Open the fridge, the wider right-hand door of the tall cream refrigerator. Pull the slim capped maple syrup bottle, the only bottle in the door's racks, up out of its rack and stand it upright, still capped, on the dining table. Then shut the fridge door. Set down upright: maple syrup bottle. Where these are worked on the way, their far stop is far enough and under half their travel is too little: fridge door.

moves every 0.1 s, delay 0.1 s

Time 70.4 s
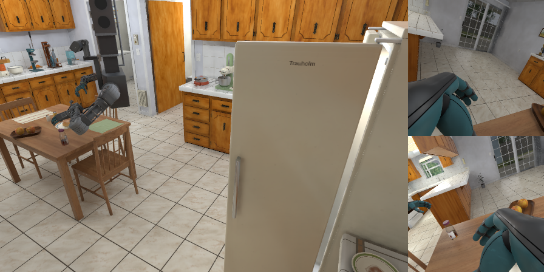C527 R175691868553560440425501434057t515511624i521583626m504583625r488583622e239642869 L196701712440564549563500577079t515500625i521407626m504407626r487406622e282676629

B494508527
B493510532
B491512536
B490515541
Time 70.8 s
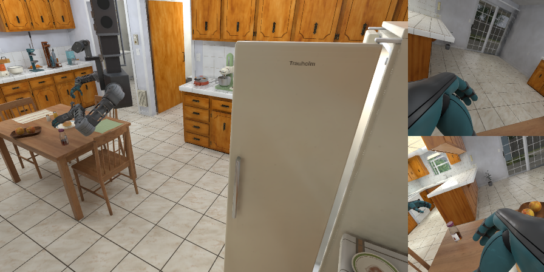C527 R170691856557560444430501429057t515511624i521583626m504583625r488583622e233642860 L202701702437564544558500582079t515500625i521407626m504407626r487406622e295676625

B489518545
B488521550
B487524554
B486528557
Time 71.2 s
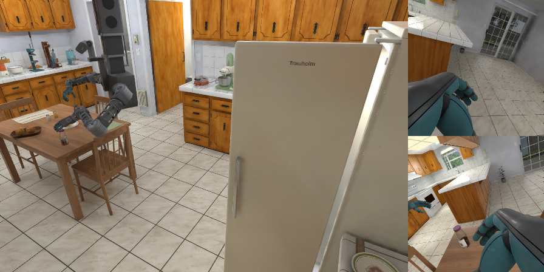C527 R164691827565560454442501419057t515511624i521583626m504583625r488583622e226642844 L218701680431564534545500589079t515500625i521407626m504407626r487406622e318676618

B485532560
B486537564
B486541568
B487545571
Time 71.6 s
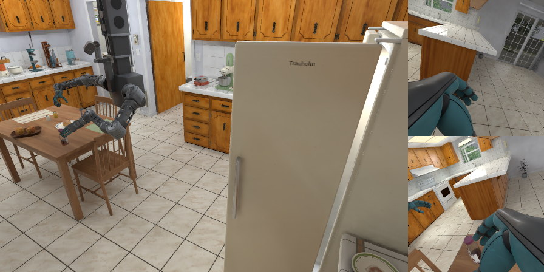C527 R163691789572560466457501410057t515511624i521583626m504583625r488583622e221642818 L244701654426564521528500596079t515500625i521407626m504407626r487406622e352676612

B488550574
B490554576
B493559578
B496563581
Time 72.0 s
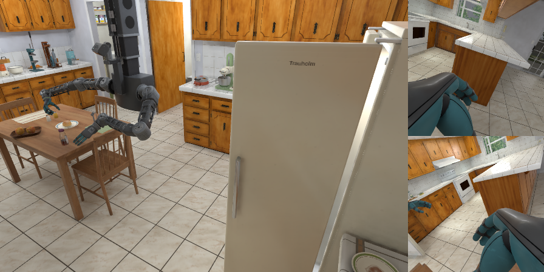C527 R174691738578560483478501402057t515511624i521583626m504583625r488583622e224642780 L282701624423564505506500600079t515500625i521407626m504407626r487406622e396676608

B499566583
B504569584
B509571585
B513573587
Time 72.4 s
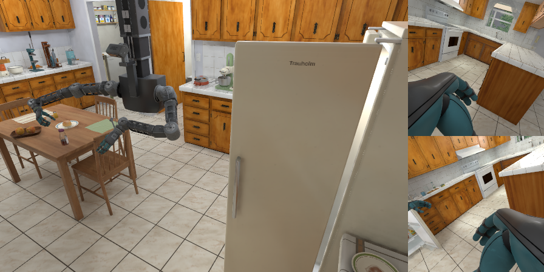C527 R200691678580560503503501400057t515511624i521583626m504583625r488583622e238642733 L332701595424564486481500598079t515500625i521407626m504407626r487406622e446676607

B518574588
B523573588
B528572588
B533570589
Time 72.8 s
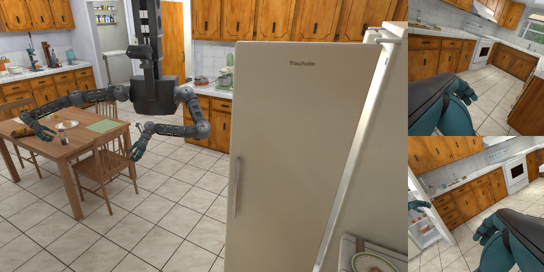C527 R241691616577560523529501404057t515511624i521583626m504583625r488583622e264642680 L391701569431564467457500590079t515500625i521407626m504407626r487406622e498676612

L500500500 B537568589
B541564588
B545560587
B547555586
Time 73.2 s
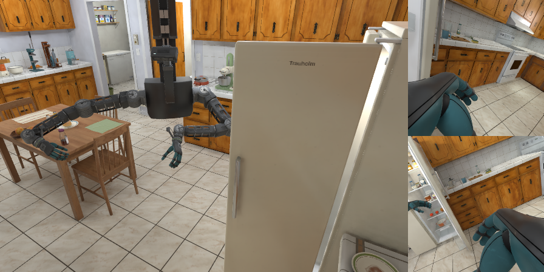C527 R287691565569560540550501413057t515511624i521583626m504583625r488583622e300642627 L444701554440564452437500578079t515500625i521407626m504407626r487406622e544676622

B548551585
B549545583
B550540581
B549535579
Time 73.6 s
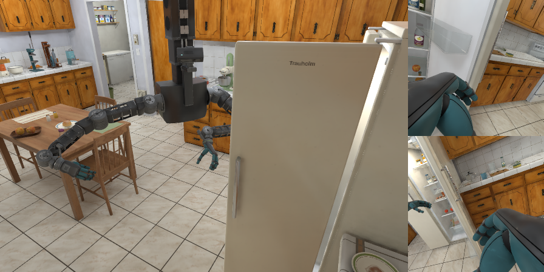C527 R353691512555560558572501430057t515511624i521583626m504583625r488583622e342642579 L506701544456564437418500557079t515500625i521407626m504407626r487406622e579676636

B547530577
B545525575
B543520572
B541516569
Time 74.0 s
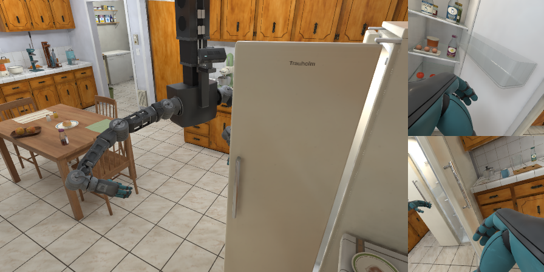C527 R409691479541560569586501448057t515511624i521583626m504583625r488583622e385642542 L551701545471564429407500537079t515500625i521407626m504407626r487406622e603676651

B538513565
B535511562
B531508559
B528505555
